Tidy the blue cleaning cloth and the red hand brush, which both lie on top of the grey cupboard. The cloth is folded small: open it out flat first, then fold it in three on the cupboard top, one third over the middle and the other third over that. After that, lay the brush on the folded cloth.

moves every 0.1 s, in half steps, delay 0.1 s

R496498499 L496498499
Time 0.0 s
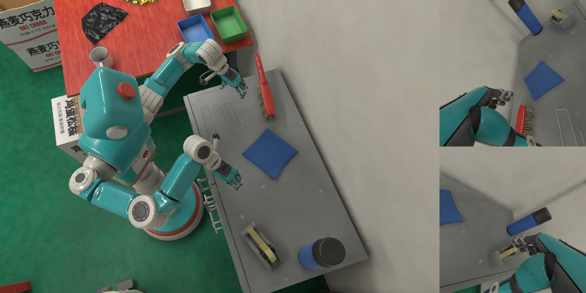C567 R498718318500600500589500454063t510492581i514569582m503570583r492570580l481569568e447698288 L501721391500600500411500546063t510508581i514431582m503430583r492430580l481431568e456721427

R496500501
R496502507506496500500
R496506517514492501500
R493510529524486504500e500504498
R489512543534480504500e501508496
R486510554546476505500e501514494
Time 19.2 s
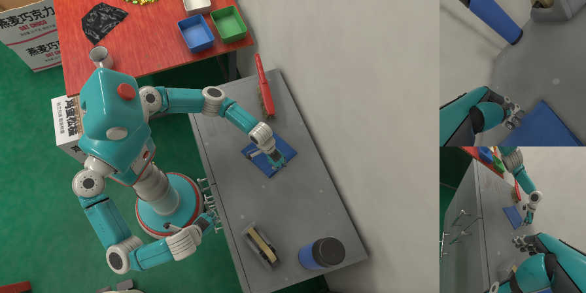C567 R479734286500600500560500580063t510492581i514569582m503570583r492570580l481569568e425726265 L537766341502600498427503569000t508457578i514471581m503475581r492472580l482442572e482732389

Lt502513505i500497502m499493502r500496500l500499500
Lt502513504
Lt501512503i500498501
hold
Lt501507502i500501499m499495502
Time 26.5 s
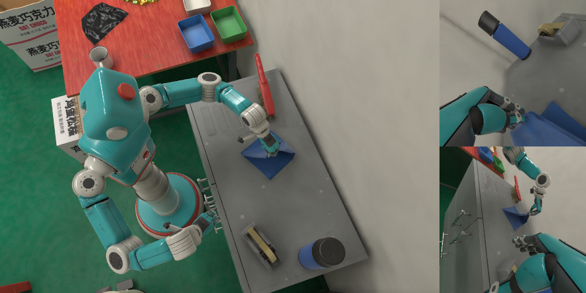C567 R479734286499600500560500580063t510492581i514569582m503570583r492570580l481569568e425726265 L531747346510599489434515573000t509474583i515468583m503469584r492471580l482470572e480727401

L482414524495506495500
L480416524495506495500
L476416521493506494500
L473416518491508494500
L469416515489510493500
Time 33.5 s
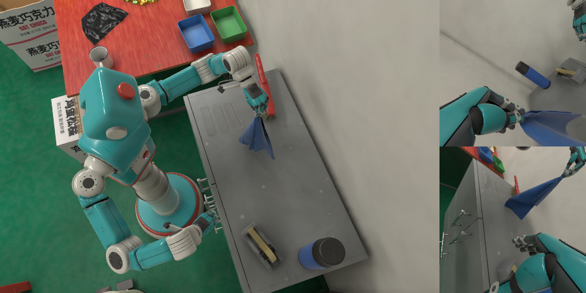C567 R479734286500600500560500580063t510492581i514569582m503570583r492570580l481569568e425726265 L519699357519594471449534579000t509472583i515469582m503468584r492471580l482470572e479711407

hold
hold
hold
hold
hold
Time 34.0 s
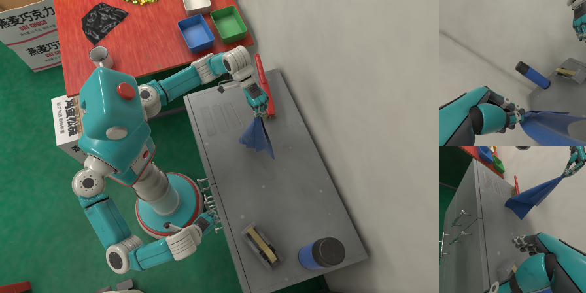C567 R479734286500600500560500580063t510492581i514569582m503570583r492570580l481569568e425726265 L519699357519594471449534579000t509472583i515468582m503469584r492471580l482470572e479711407

hold
hold
hold
hold
hold
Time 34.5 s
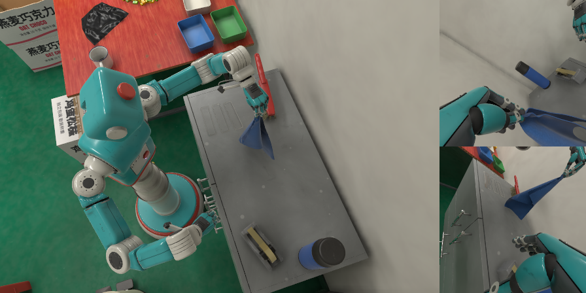C567 R479734286500600500560500580063t510492581i514569582m503570583r492570580l481569568e425726265 L519699357519594471449534579000t509472583i515468582m503468584r492471580l482470572e479711407

hold
hold
hold
hold
hold
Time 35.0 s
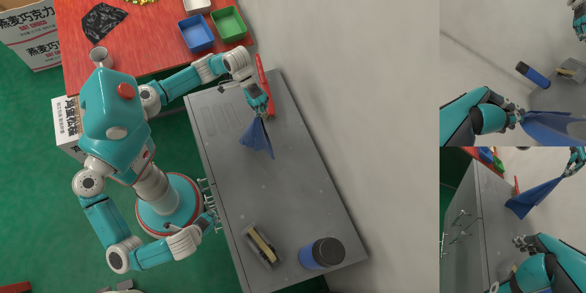C567 R479734286500600500560500580063t510492581i514569582m503570583r492570580l481569568e425726265 L519699357519594471449534579000t509472583i515469582m503468584r492471580l482470572e479711407

hold
hold
hold
hold
hold
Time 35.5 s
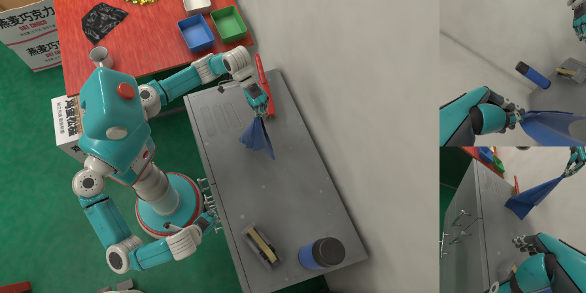C567 R479734286499600500560500580063t510492581i514569582m503570583r492570580l481569568e425726265 L519699357519594471449534579000t508472583i515469582m503468584r492471580l482470572e479711407

hold
hold
hold
hold
hold
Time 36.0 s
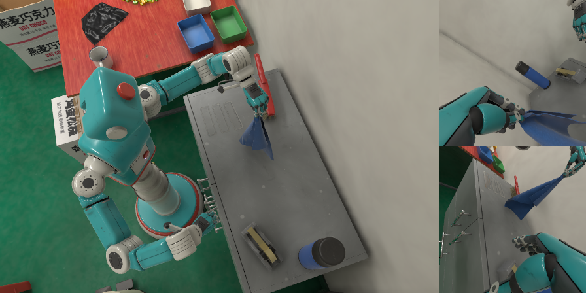C567 R479734286500600500560500580063t510492581i514569582m503570583r492570580l481569568e425726265 L519699357519594471449534579000t508472583i515469582m503468584r492471580l482470572e479711407

hold
hold
hold
hold
hold
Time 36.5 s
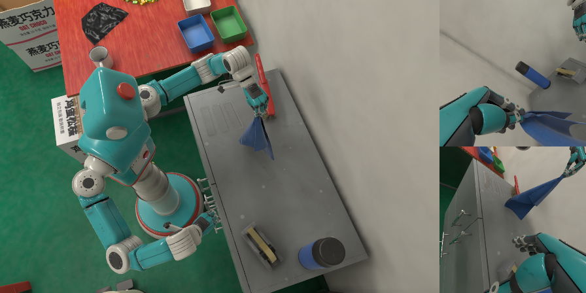C567 R479734286499600500560500580063t510492581i514569582m503570583r492570580l481569568e425726265 L519699357519594471449534579000t508472583i515469582m503468584r492471580l482470572e479711407

hold
hold
hold
hold
hold
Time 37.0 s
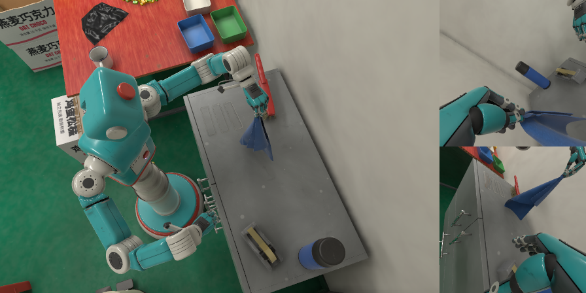C567 R479734286500600500560500580063t510492581i514569582m503570583r492570580l481569568e425726265 L519699357519594471449534579000t508472583i515469582m503468584r492471580l482470572e479711407

hold
hold
hold
hold
hold
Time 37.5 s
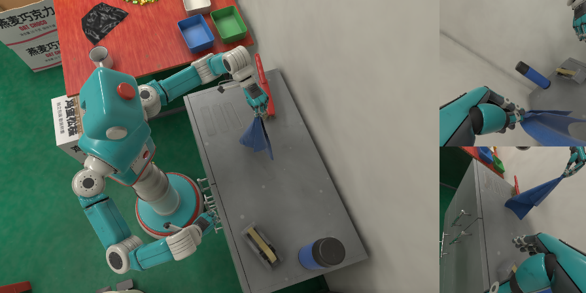C567 R479734286500600500560500580063t510492581i514569582m503570583r492570580l481569568e425726265 L519699357519594471449534579000t508471583i515469582m503468584r492471580l482470572e479711407

hold
hold
hold
hold
hold
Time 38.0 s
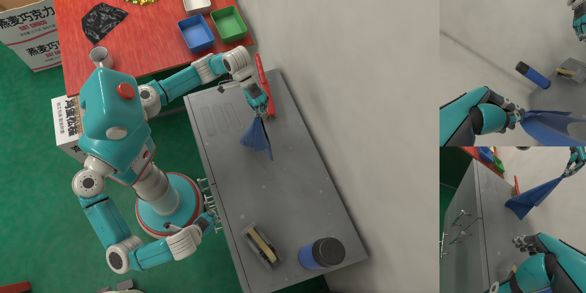C567 R479734286500600500560500580063t510492581i514569582m503570583r492570580l481569568e425726265 L519699357519594471449534579000t508471583i515469582m503468584r492471580l482470572e479711407

hold
hold
hold
hold
hold
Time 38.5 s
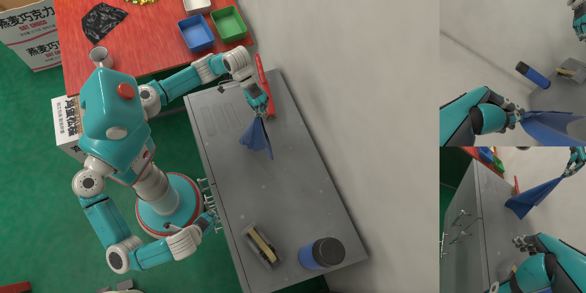C567 R479734286500600500560500580063t510492581i514569582m503570583r492570580l481569568e425726265 L519699357519594471449534579000t508471583i515469582m503468584r492471580l482470572e479711407

hold
hold
hold
hold
hold
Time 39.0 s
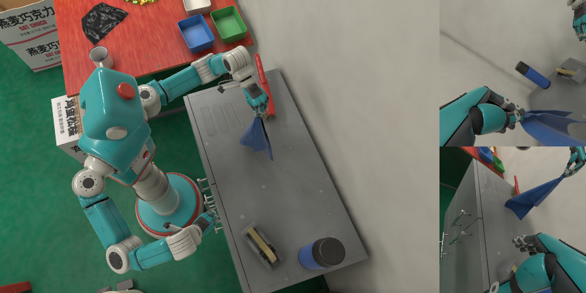C567 R479734286500600500560500580063t510492581i514569582m503570583r492570580l481569568e425726265 L519699357519594471449534579000t508471583i515469582m503468584r492471580l482470572e479711407

hold
hold
hold
hold
hold
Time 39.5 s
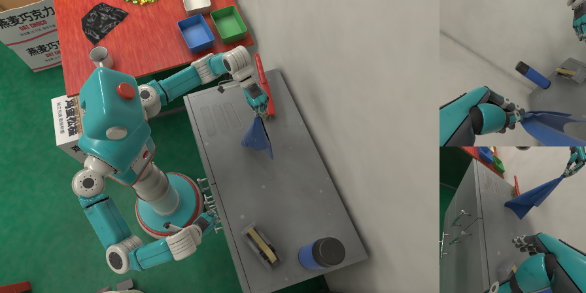C567 R479734286500600500560500580063t510492581i514569582m503570583r492570580l481569568e425726265 L519699357519594471449534579000t508471583i515469582m503468584r492471580l482470572e479711407

hold
hold
hold
hold
hold
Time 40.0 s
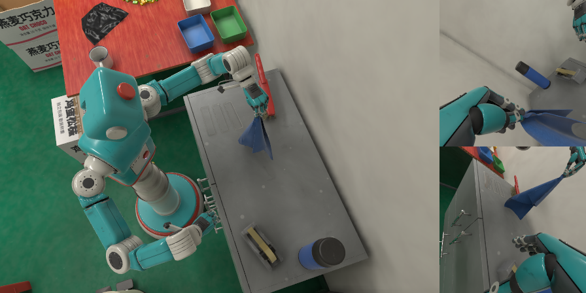C567 R479734286500600500560500580063t510492581i514569582m503570583r492570580l481569568e425726265 L519699357519594471449534579000t508471583i515469582m503468584r492471580l482470572e479711407

hold
hold
hold
hold
hold
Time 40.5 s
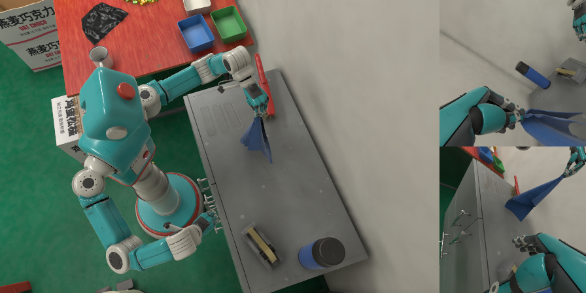C567 R479734286500600500560500580063t510492581i514569582m503570583r492570580l481569568e425726265 L519699357519594471449534579000t509471583i515469582m502468584r492471580l482470572e479711407

hold
hold
hold
hold
hold
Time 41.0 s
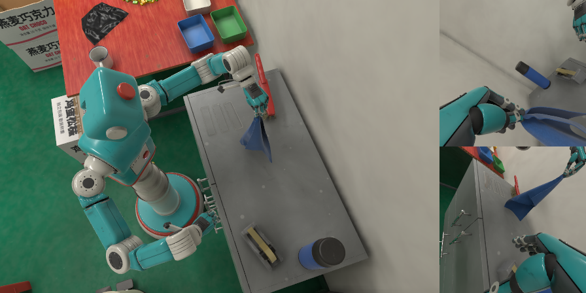C567 R479734286500600500560500580063t510492581i514569582m503570583r492570580l481569568e425726265 L519698357519594471449534579000t508471583i515469582m502468584r492471580l482470572e480711407

hold
hold
hold
hold
hold
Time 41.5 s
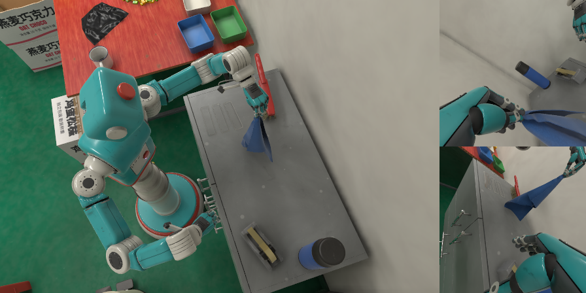C567 R479734286500600500560500580063t510492581i514569582m503570583r492570580l481569568e425726265 L519699357519594471449534579000t508471582i515469582m503468584r492471580l482470572e479711407

hold
hold
hold
hold
hold
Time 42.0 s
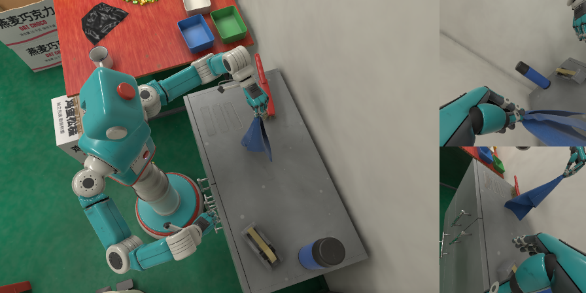C567 R479734286500600500560500580063t510492581i514569582m503570583r492570580l481569568e425726265 L519699357519594471449534579000t508471582i515469582m503468584r492471580l482470572e479711407

hold
hold
hold
hold
hold
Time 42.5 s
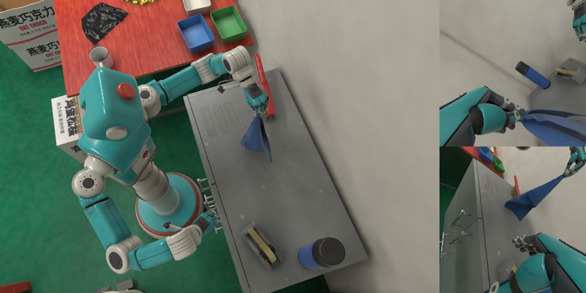C567 R479734286500600500560500580063t510492581i514569582m503570583r492570580l481569568e425726265 L519699357519594471449534579000t508471582i515469582m503468584r492471580l482470572e479711407

hold
hold
hold
hold
hold
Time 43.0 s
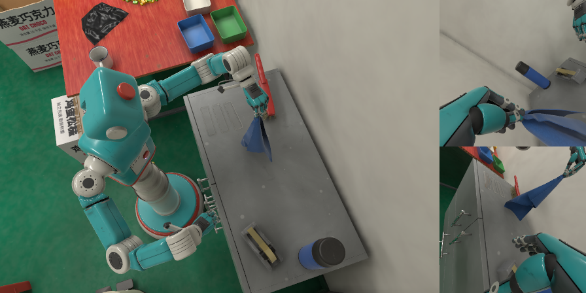C567 R479734286500600500560500580063t510492581i514569582m503570583r492570580l481569568e425726265 L519699357519594471449534579000t508470582i515469582m503468584r492471580l482470572e479711407

hold
hold
hold
hold
hold
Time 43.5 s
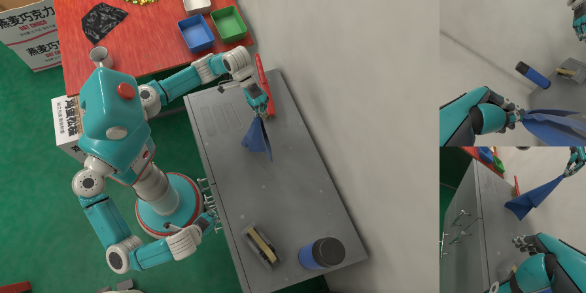C567 R479734286500600500560500580063t510492581i514569582m503570583r492570580l481569568e425726265 L519699357519594471449534579000t508470582i515469582m503468584r492471580l482470572e479711407

hold
hold
hold
hold
hold
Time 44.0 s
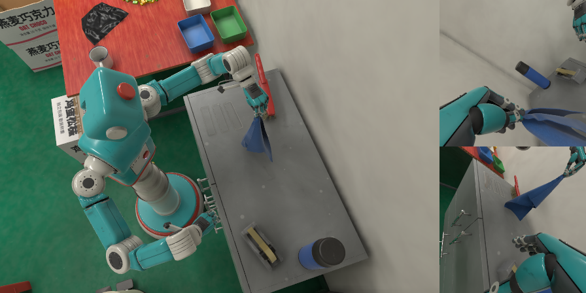C567 R479734286500600500560500580063t510492581i514569582m503570583r492570580l481569568e425726265 L519699357519594471449534579000t509470582i515469582m503468584r492471580l482470572e479711407

hold
hold
hold
hold
hold
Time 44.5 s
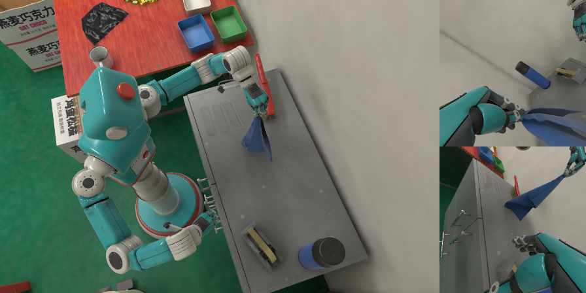C567 R479734286500600500560500580063t510492581i514569582m503570583r492570580l481569568e425726265 L519699357519594471449534579000t509470582i515469582m503468584r492471580l482470572e479711407

hold
hold
hold
hold
hold
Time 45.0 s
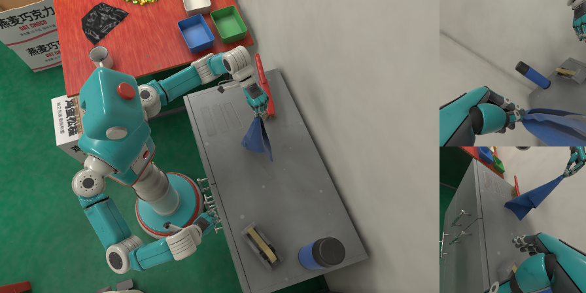C567 R479734286500600500560500580063t510492581i514569582m503570583r492570580l481569568e425726265 L519699357519594471449534579000t509470582i515469582m503468584r492471580l482470572e479711407

hold
hold
hold
hold
hold
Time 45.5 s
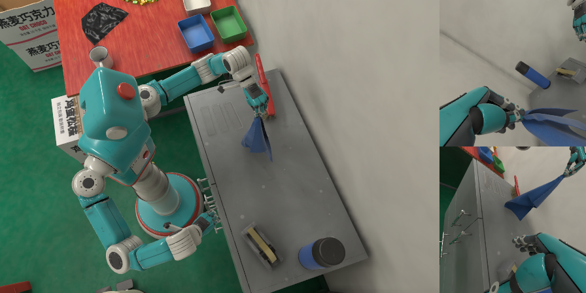C567 R479734286500600500560500580063t510492581i514569582m503570583r492570580l481569568e425726265 L519699357519594471449534579000t509470582i515469582m503468584r492471580l482470572e479711407

hold
hold
hold
hold
hold
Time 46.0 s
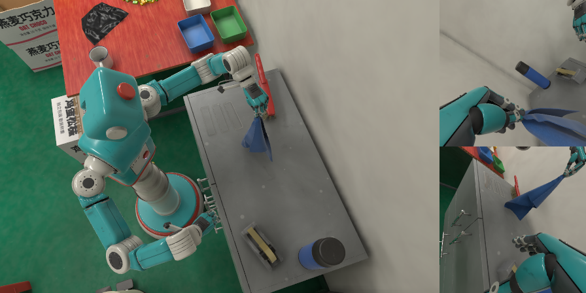C567 R479734286500600500560500580063t510492581i514569582m503570583r492570580l481569568e425726265 L519699357519594471449534579000t509470582i515469582m503468584r492471580l482470572e479711407

hold
hold
hold
hold
hold
hold
